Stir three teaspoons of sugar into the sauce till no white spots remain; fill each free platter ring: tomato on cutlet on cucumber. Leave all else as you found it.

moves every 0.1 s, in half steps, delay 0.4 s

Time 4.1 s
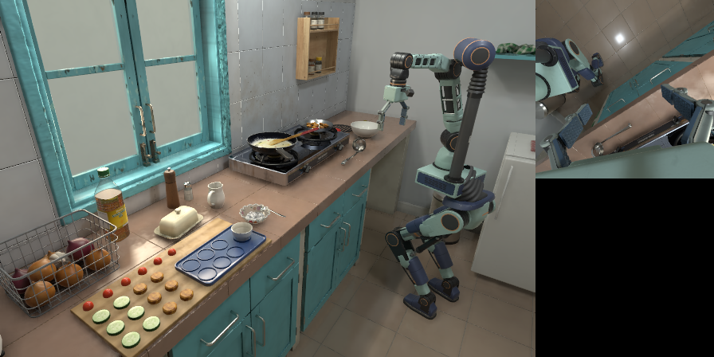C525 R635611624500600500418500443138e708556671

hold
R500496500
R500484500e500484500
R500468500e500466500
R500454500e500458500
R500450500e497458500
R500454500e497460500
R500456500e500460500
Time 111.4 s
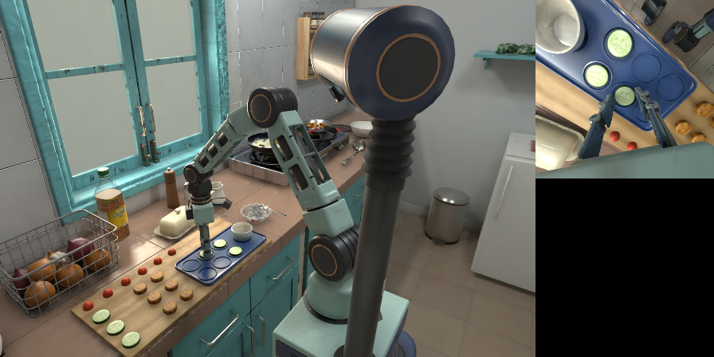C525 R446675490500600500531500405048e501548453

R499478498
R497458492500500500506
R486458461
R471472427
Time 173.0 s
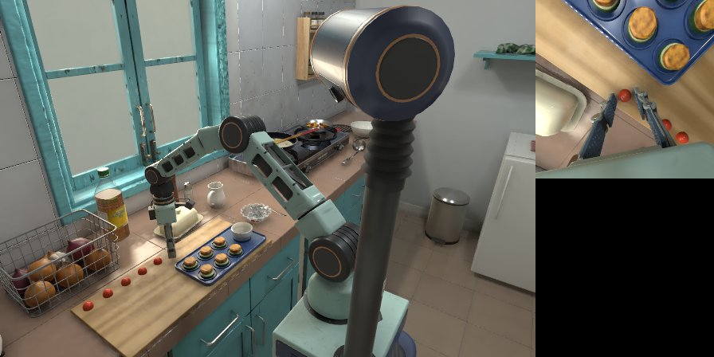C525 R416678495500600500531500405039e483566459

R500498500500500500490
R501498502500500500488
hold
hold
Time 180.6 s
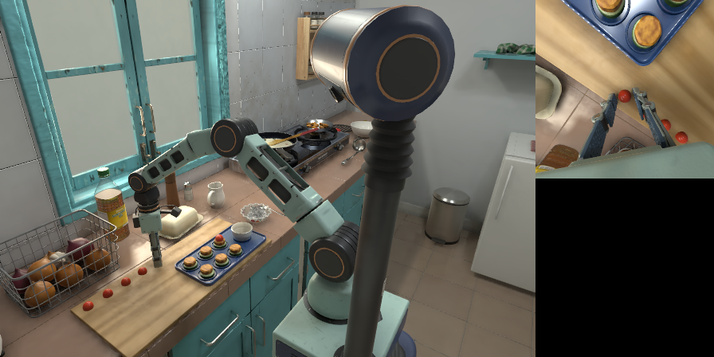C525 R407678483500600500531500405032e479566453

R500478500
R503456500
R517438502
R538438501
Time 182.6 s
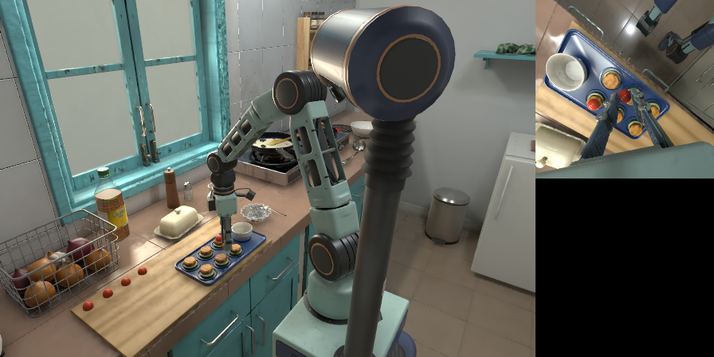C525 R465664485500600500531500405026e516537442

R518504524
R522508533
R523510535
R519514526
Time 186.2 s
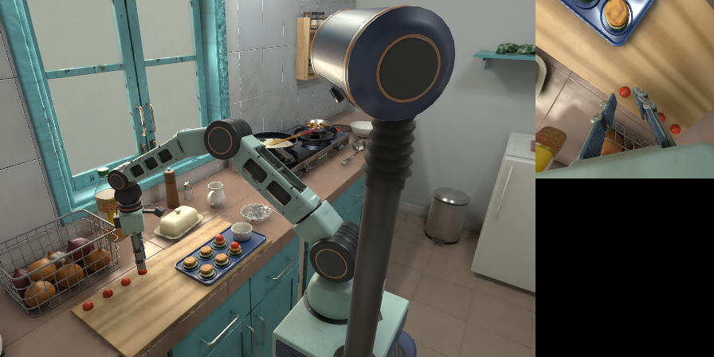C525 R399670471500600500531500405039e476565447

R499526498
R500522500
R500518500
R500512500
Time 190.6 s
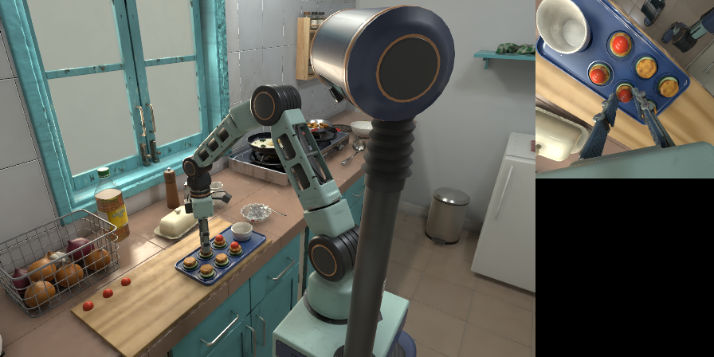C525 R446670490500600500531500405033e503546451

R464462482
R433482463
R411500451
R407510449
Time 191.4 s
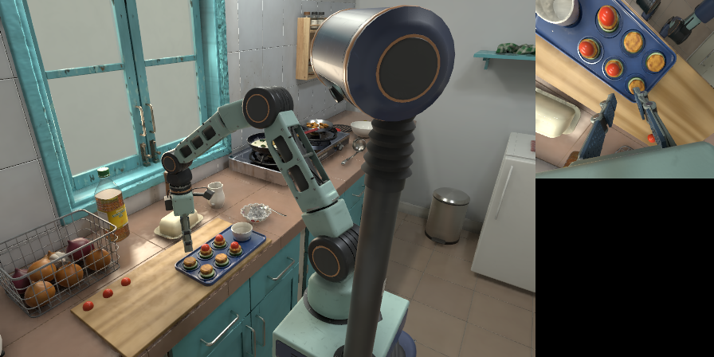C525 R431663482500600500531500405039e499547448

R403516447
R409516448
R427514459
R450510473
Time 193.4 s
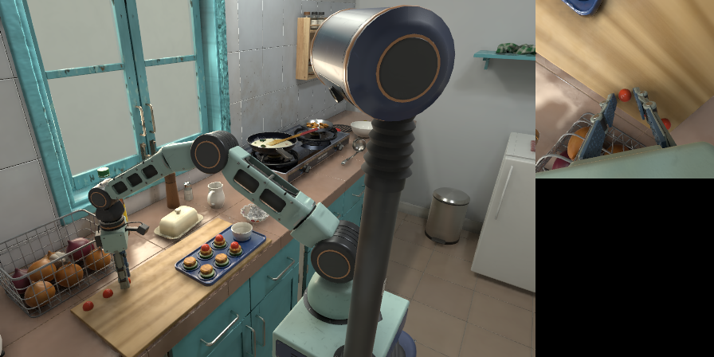C525 R390678458500600500531500405039e468571442

R500500500
hold
hold
hold
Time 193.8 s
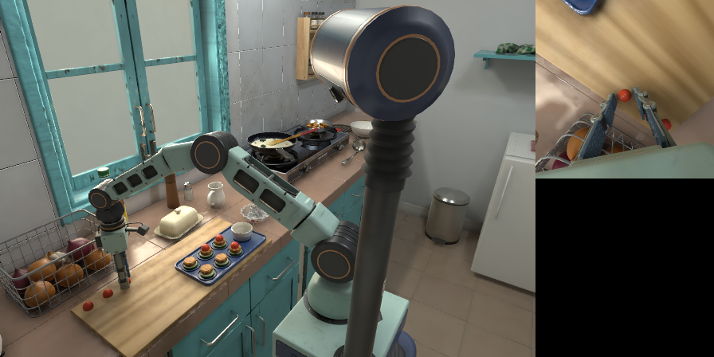C525 R390678458500600500531500405036e468571442

hold
hold
R500480500
R503458500
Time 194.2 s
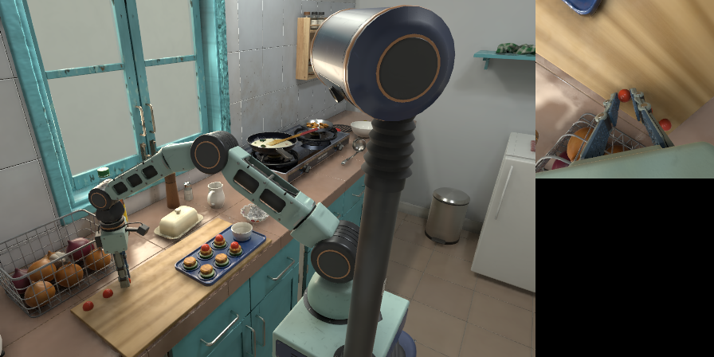C525 R390678458500600500531500405026e468571442

R515440504
R532438506
R562456514
R590482518
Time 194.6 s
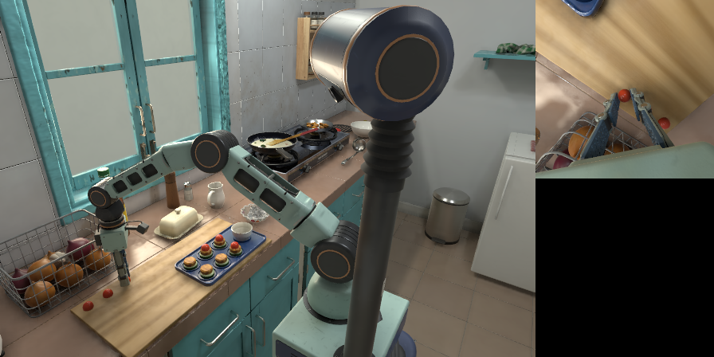C525 R390673458500600500531500405026e469569441

R603496521
R603498518
R602500519
R603500521
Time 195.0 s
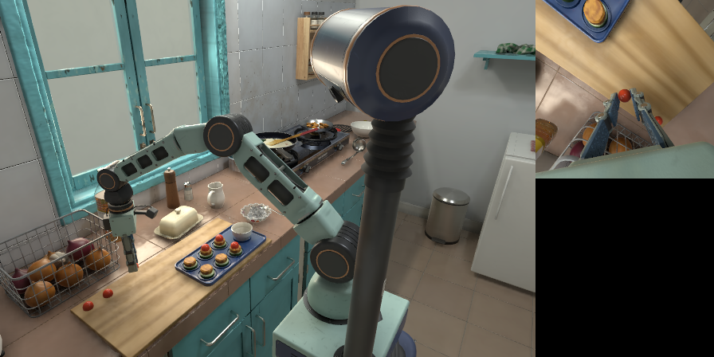C525 R400665461500600500531500405026e476561441

R600500520
R603500521
R603500521
R599502519
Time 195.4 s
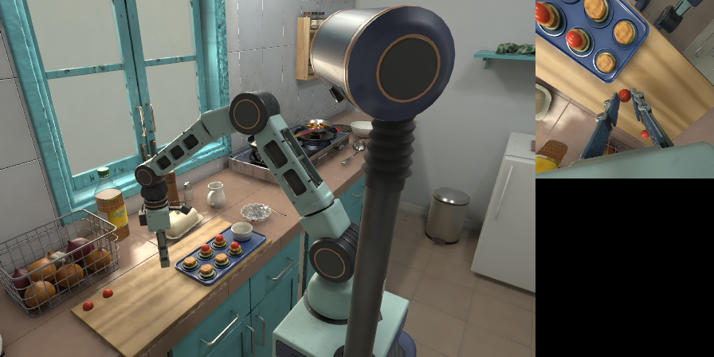C525 R423664465499600500531500405026e491548441

R578502514
R554500509
R526500505
hold
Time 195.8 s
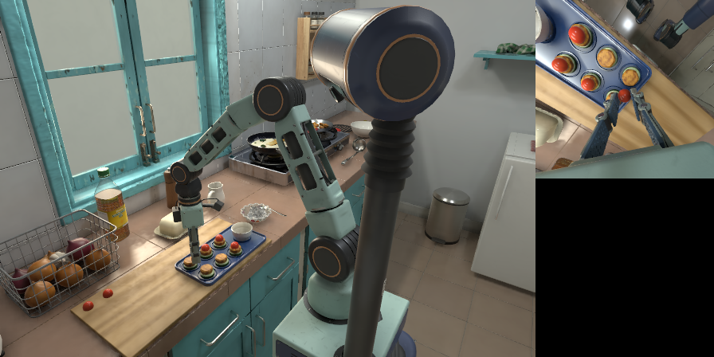C525 R445665470499600500531500405026e505540440

hold
hold
hold
R507500512
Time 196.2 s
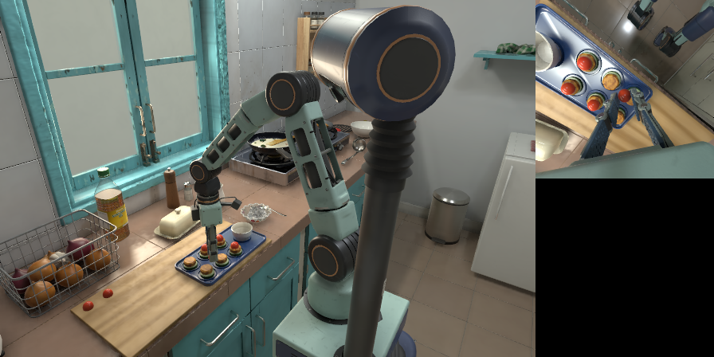C525 R455665472500600500531500405026e512537438

R516502525
R522506533
R521510535
R513514525
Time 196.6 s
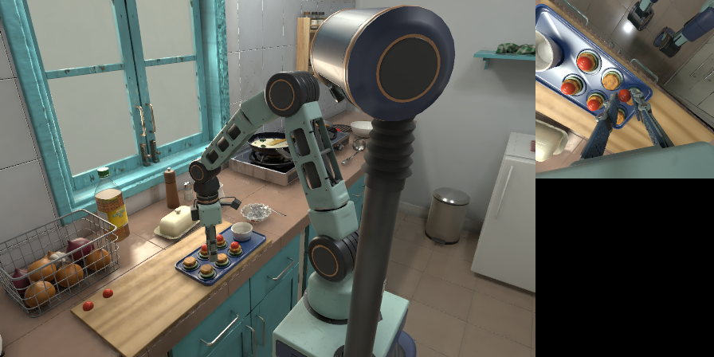C525 R455665473500600500532500405026e512537438

R510518513
R504516505
R501512502500500500507
R500508500
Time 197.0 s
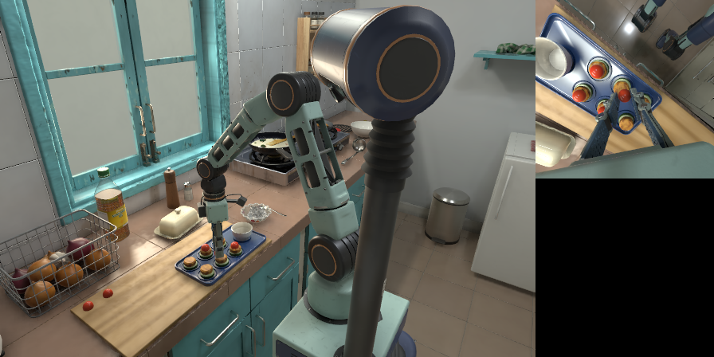C525 R459666479500600500531500405026e512538441

hold
hold
hold
hold
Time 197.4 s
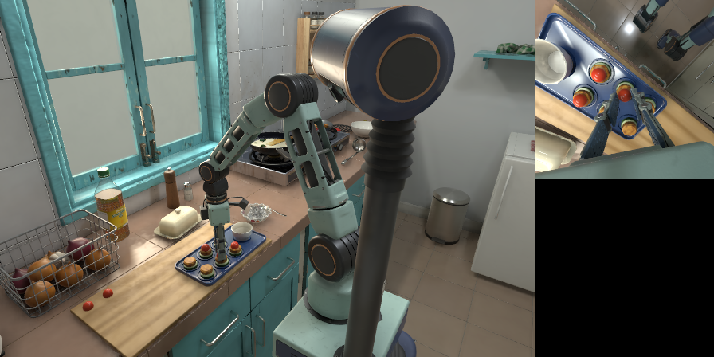C525 R460669480500600500531500405033e511539443

R499478498
R492460496500500500506
R465460486
R435476473
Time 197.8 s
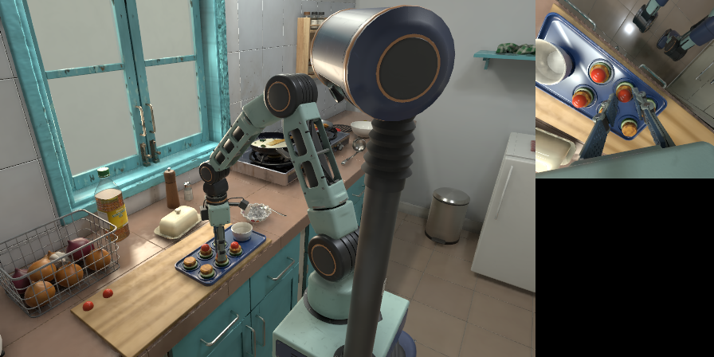C525 R460670480500600500531500405033e511539443

R414494464
R406506460
R403512460
R403512460501500502500
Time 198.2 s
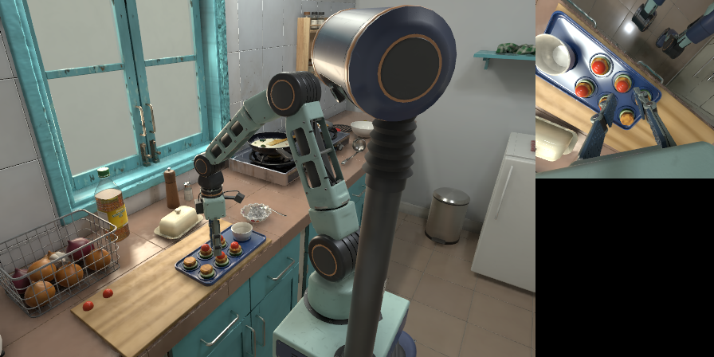C525 R452662477500600500531500405039e511538440

R402512458
R402512458
R403512460
R403512460
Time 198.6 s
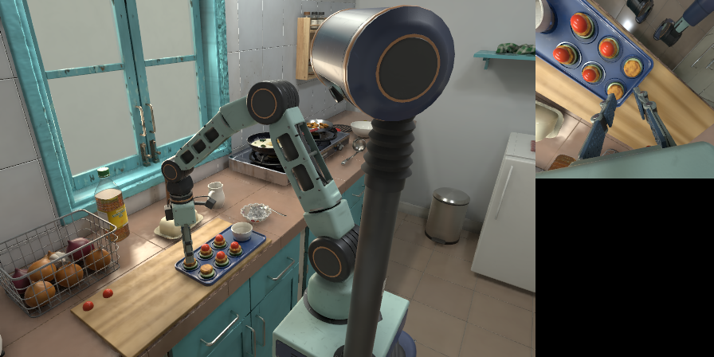C525 R434664469501600500531499405039e501542441

R406512460
R405512459
R402512458
R406514460
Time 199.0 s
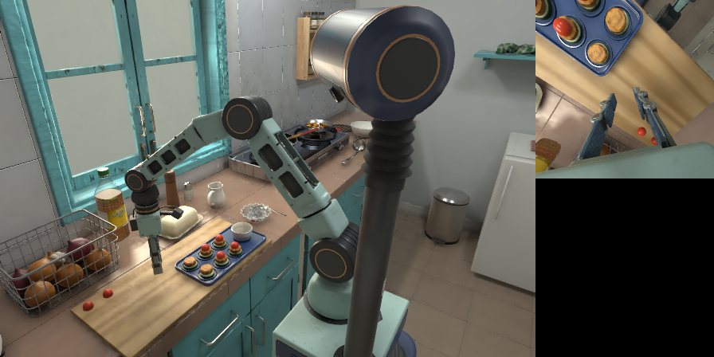C525 R413666460501600500531500405039e487550441

R425510469
R450506480
R473502490
hold
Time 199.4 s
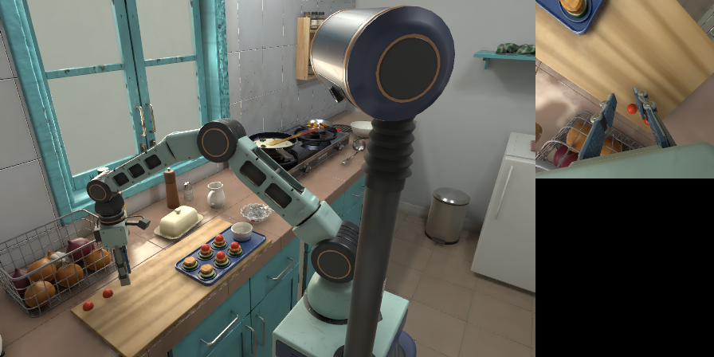C525 R392669450501600500531500405039e473563438

hold
hold
hold
hold
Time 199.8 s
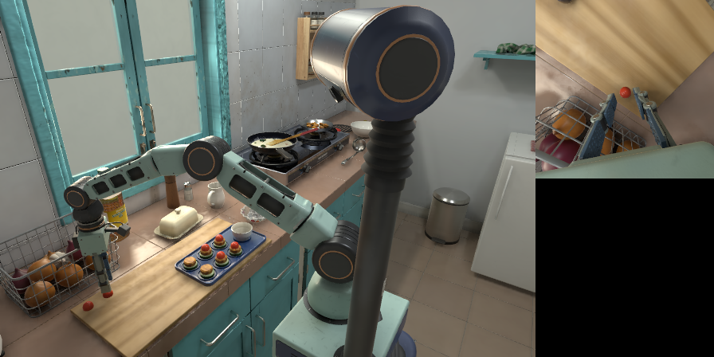C525 R382670446500600500531500405039e465573435

R499510498
R496520498
R496528498
R497526500
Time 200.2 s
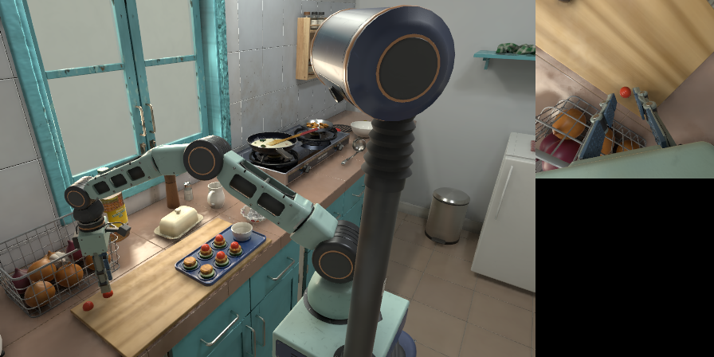C525 R382670446500600500531500405039e465572435

R502524499
R500518500
R500510500
hold
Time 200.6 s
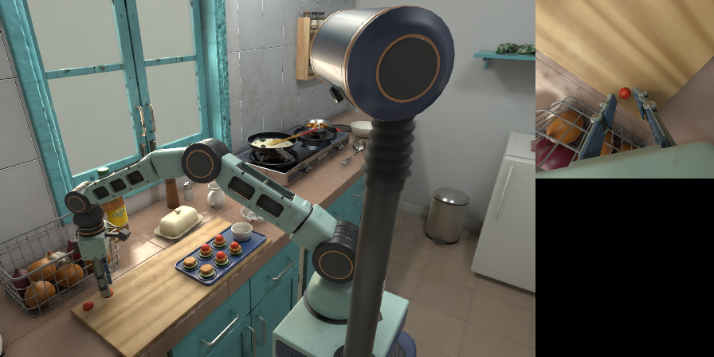C525 R382675446500600500531500405039e464574435

R500500500
R500498500500500500487
R500500500
hold
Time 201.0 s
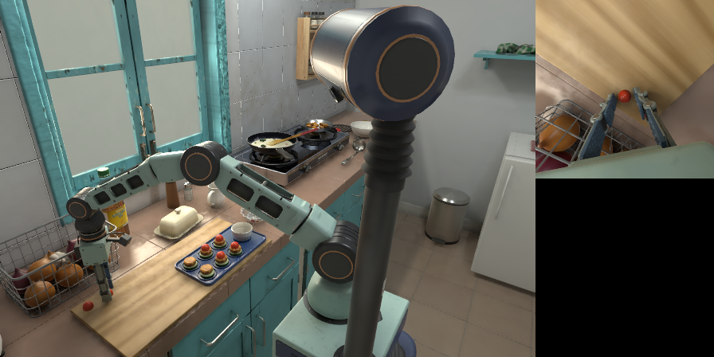C525 R382678446500600500531500405039e463576436

hold
hold
hold
R500480500
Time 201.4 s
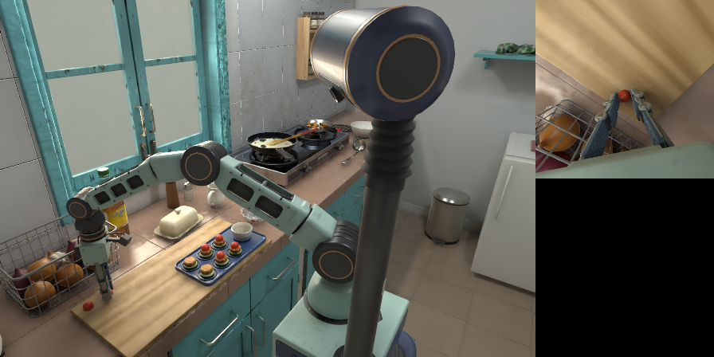C525 R382678446500600500531500405026e463576436

R501460502
R511442504
R528438511
R555454524
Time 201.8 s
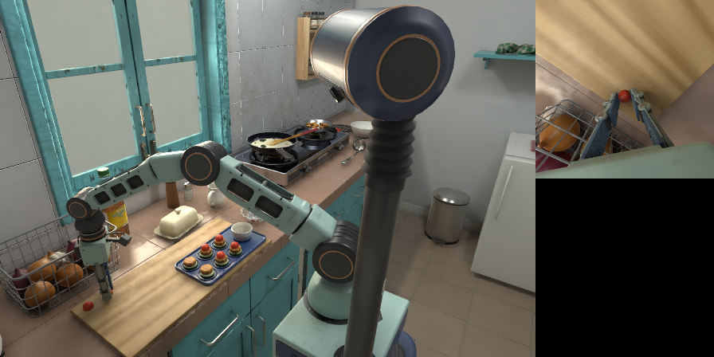C525 R382678446500600500531500405026e463576436

R579480536
R593496541
R595500541
R594500540
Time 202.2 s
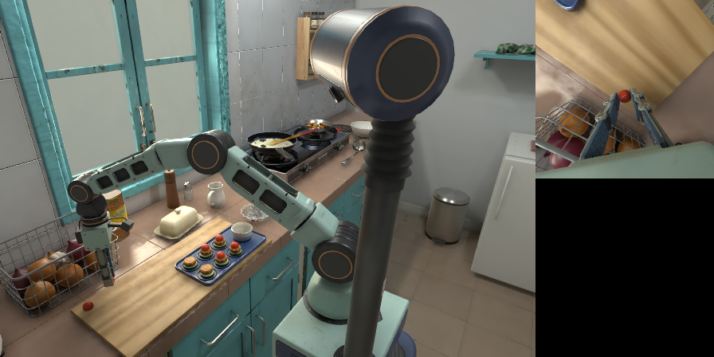C525 R386665448499600500531500405026e467569435

R593500541
R594500542
R589500539
R569500529
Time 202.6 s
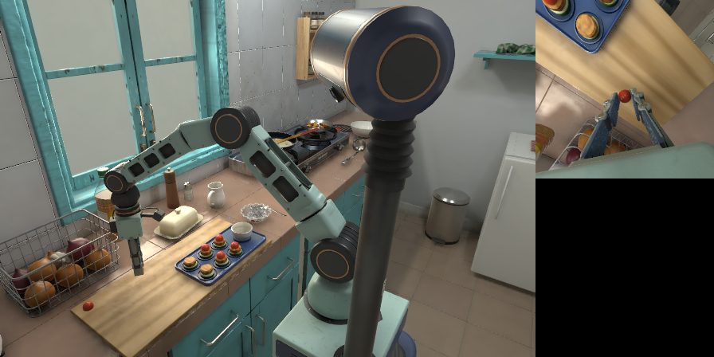C525 R406664457499600500531500405026e481555439

R547500520
R524502512
R508502504
R500500500
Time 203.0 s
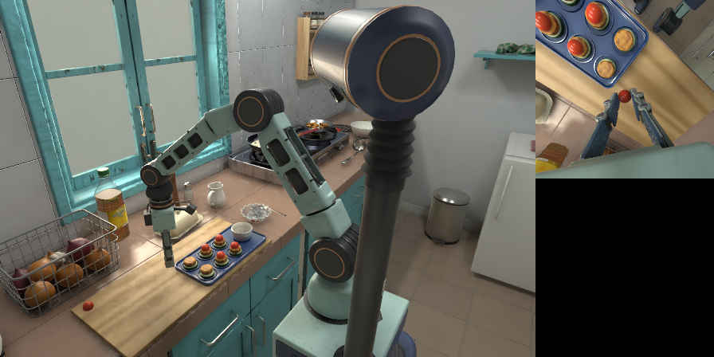C525 R425664466499600500531500405026e494546441

hold
hold
hold
R508502511
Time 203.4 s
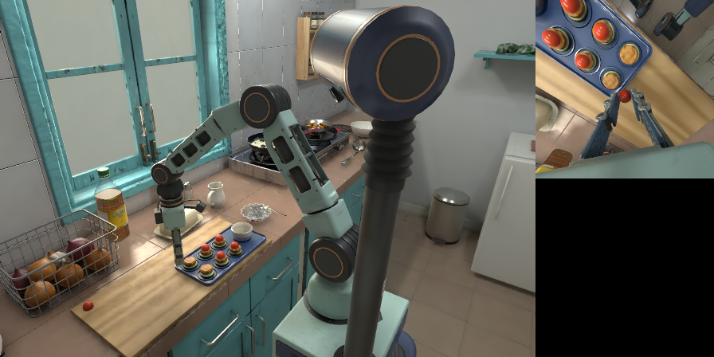C525 R430665468500600500531500405026e497544441

R518504524
R523506535
R523508535
R518514524
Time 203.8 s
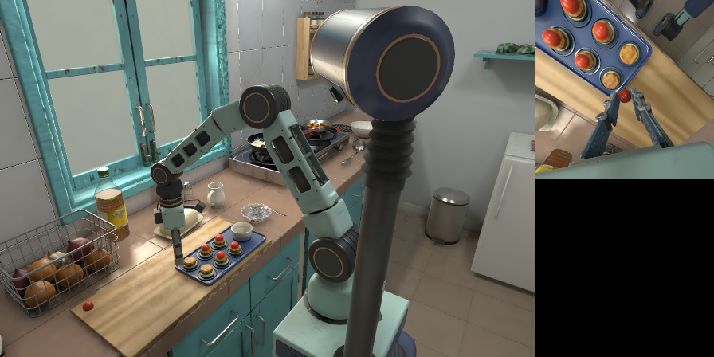C525 R430665468500600500531500405026e497544441

R511518512
R504516505
R501512502500500500506
R500508500
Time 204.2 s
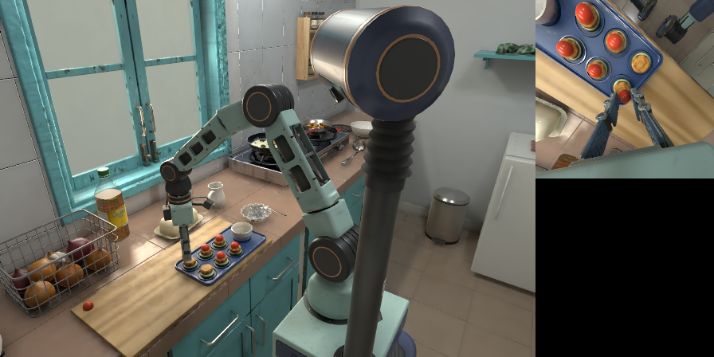C525 R435666475500600500531500405026e499545444

hold
hold
hold
hold
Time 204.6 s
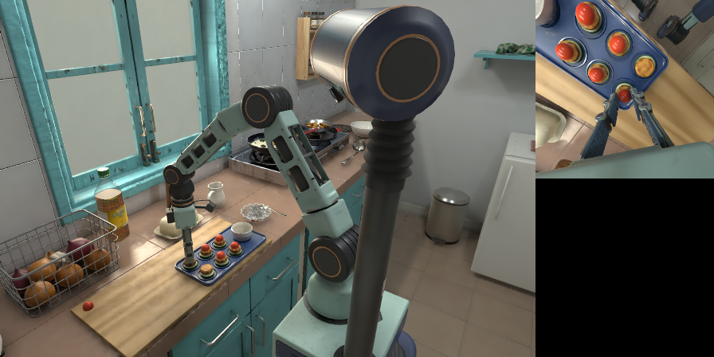C525 R436670476500600500531500405032e498546446

R499478498
R492458496500500500506
R467460479
R437478459
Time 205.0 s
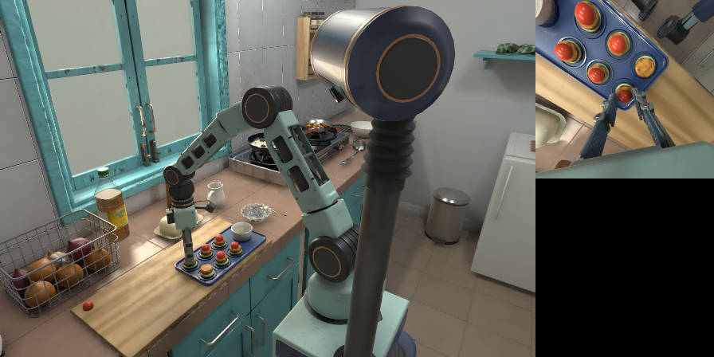C525 R436670476500600500531500405032e498546446

R418496446
R411510441
R411516441
R411514441
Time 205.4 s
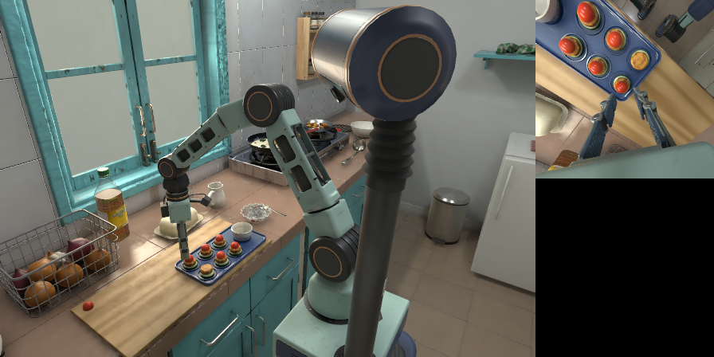C525 R431663473500600500531500405038e499544443

R413514443
R410514442
R409514441
R409514441501500502500
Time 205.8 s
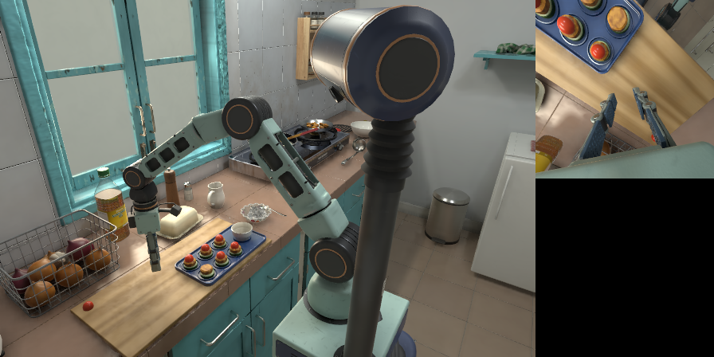C525 R412664460500600500531500405038e487551441

R410514440
R415514443
R430512452
R452508469
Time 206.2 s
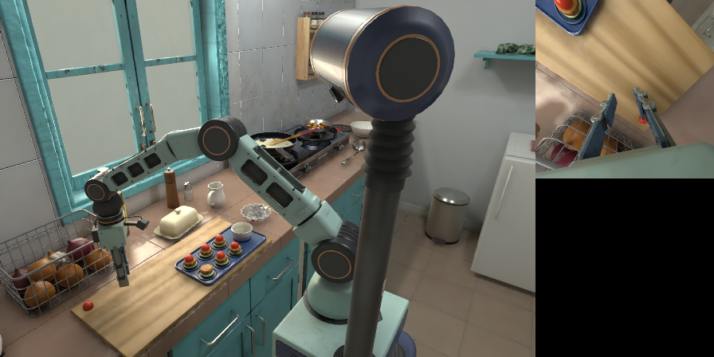C525 R392667447501600500531500405038e474561436

R474502485
hold
hold
hold
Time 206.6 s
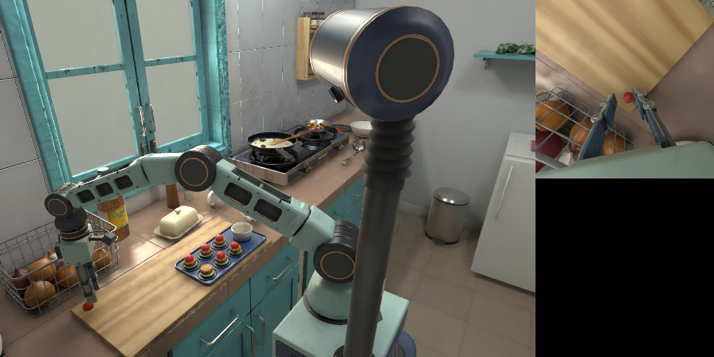C525 R376670435501600500531500405038e461576430

hold
R497510500
R496522498
R496528498
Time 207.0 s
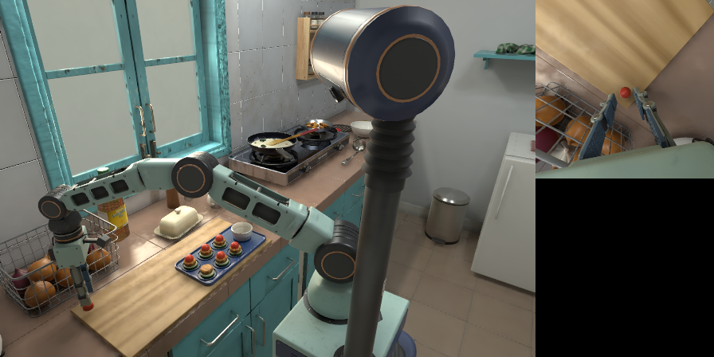C525 R374670434500600500531500405038e459579428

R497526500
R498524501
R498520501
R500510500
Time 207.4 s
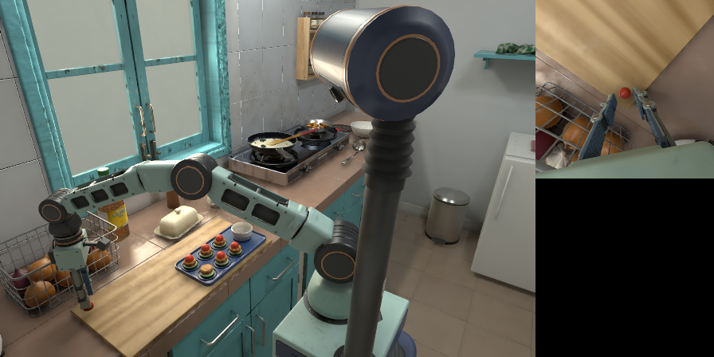C525 R373673434500600500531500405038e458581428

hold
hold
R500500500500500500487
hold
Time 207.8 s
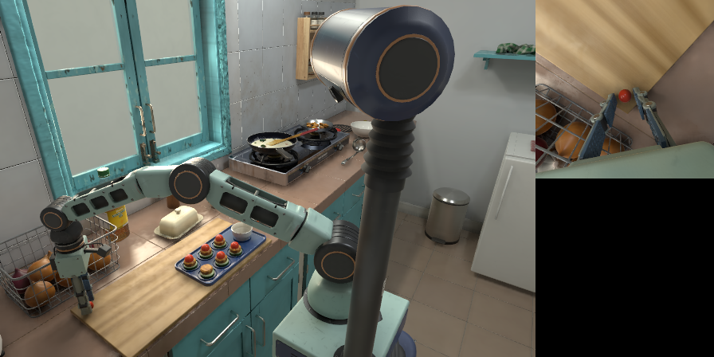C525 R373678434500600500531500405038e457583428

hold
hold
hold
hold
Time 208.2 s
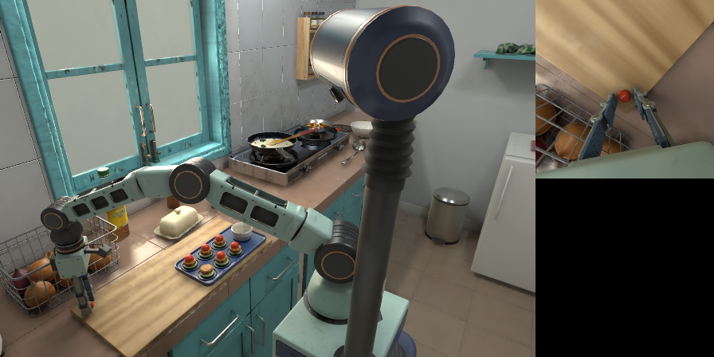C525 R373678434500600500531500405035e457583428

R500480500
R501458502
R512440503
R529438509
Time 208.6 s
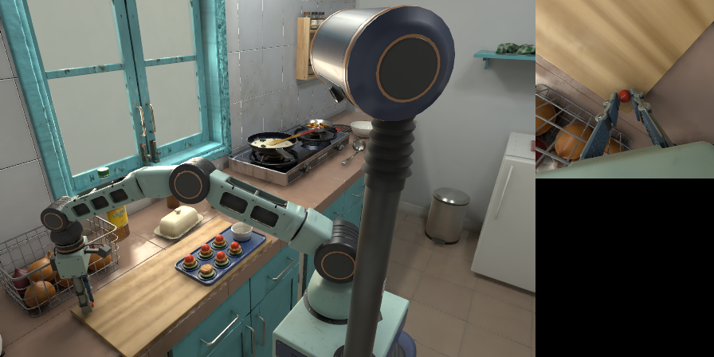C525 R373678434500600500531500405026e457583428

R557456520
R583480528
R598496532
R600498530
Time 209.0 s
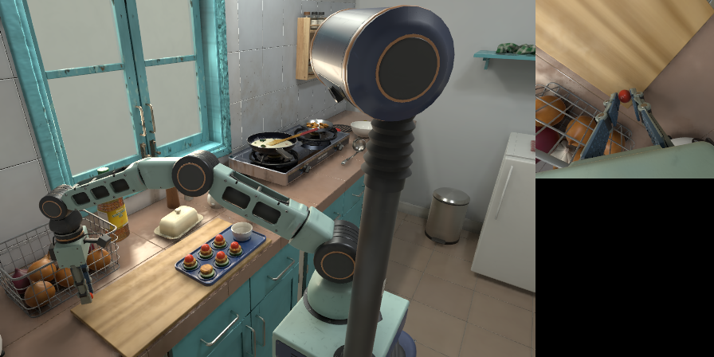C525 R375668434500600500531500405026e459579428

R597500530
R597502530
R598502532
R597500530
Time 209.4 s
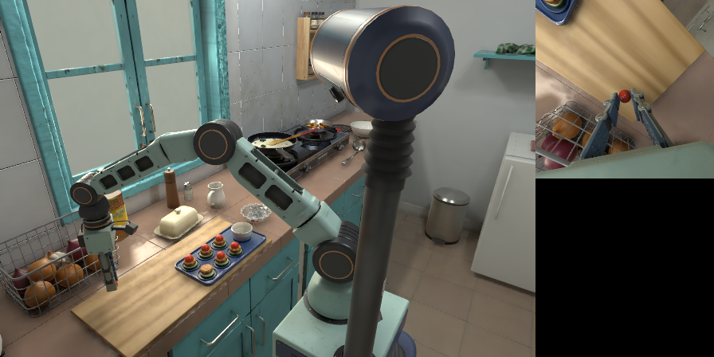C525 R393664441499600500531501405026e472562432

R594500530
R597500530
R597500530
R591500529
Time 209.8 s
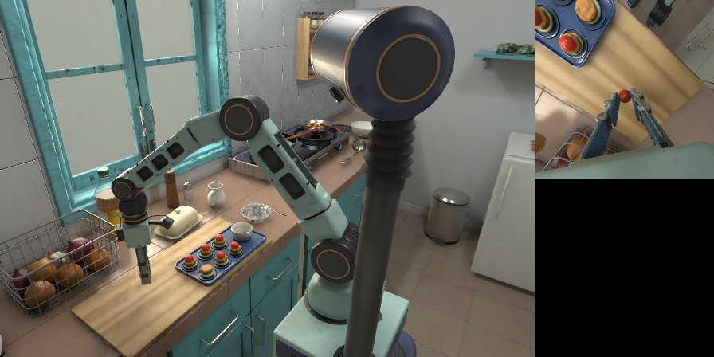C525 R414664448499600500531501405026e486549434

R572500524
R549500516
R523500508
hold
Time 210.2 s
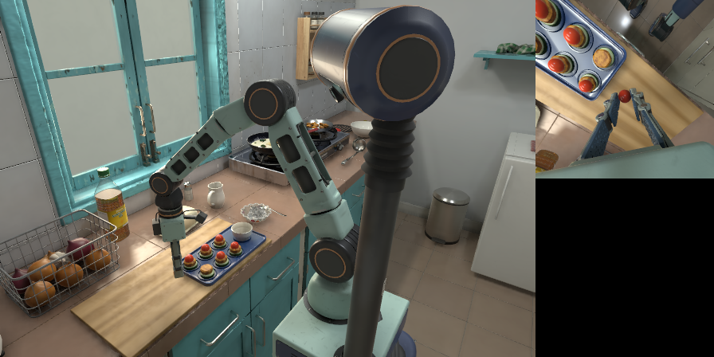C525 R438665455499600500532501405026e503539434

R500500500499500498500
R500500500
hold
hold
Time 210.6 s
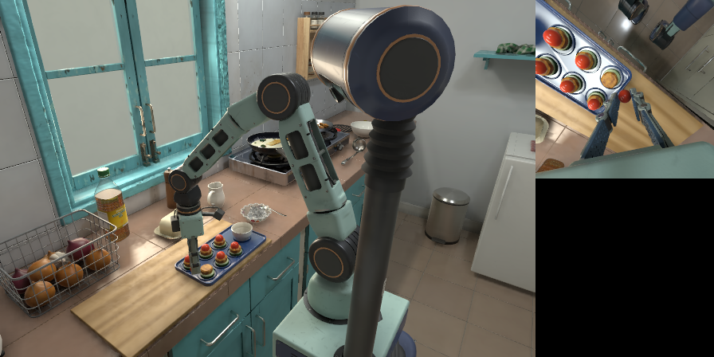C525 R444665457499600500532501405026e507537433

R510502513
R520504527
R527506537
R527508537
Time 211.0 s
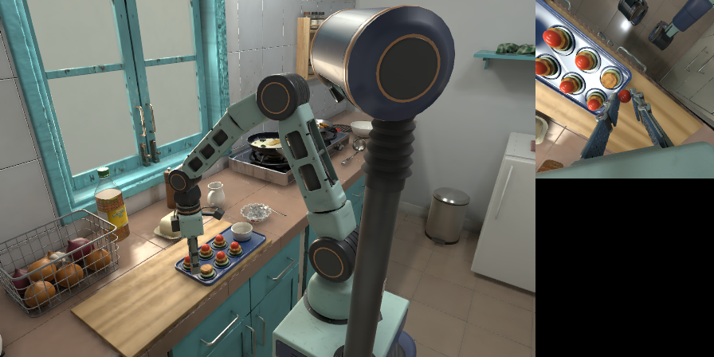C525 R444665457500600500532500405026e507537434

R520512527
R511518514
R504518505
R501514502502500499507
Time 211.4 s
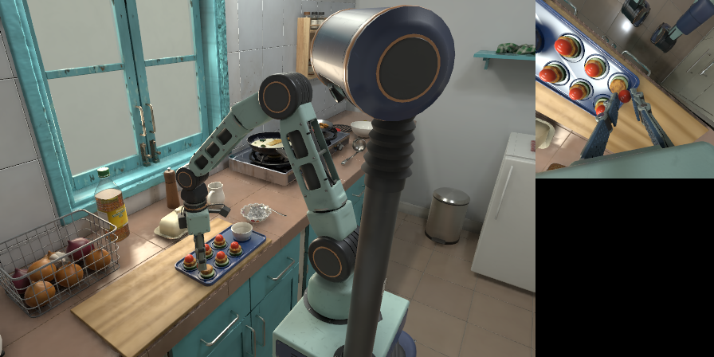C525 R449666464500600500531500405026e508537435

hold
hold
hold
hold
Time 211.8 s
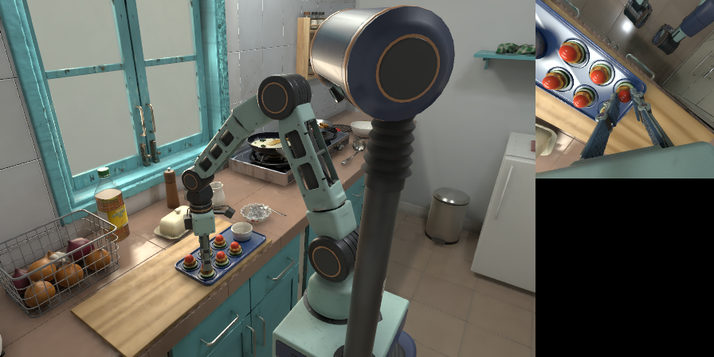C525 R451669466500600500532500405026e507538438

hold
R498482501
R500460503498500501540
R504438509498500501540
